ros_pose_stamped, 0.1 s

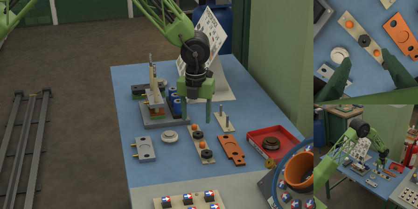R 875 -194 89, 0 0 -100, 88 -48 0, 68. Base. Camera 592 -1401 793, 11 88 -46, 99 -16 -5
pose: {position: {x: 0.8751, y: -0.1943, z: 0.0894}, orientation: {x: 0.860, y: 0.511, z: 0.001, w: 0.002}}
gripper: {position: 0.0677}
base: {forward: 0.0000, left: 0.0000, turn_left: 0.000}

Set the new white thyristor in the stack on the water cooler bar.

pose: {position: {x: 0.8274, y: -0.1754, z: 0.0847}, orientation: {x: 0.839, y: 0.544, z: -0.003, w: -0.003}}
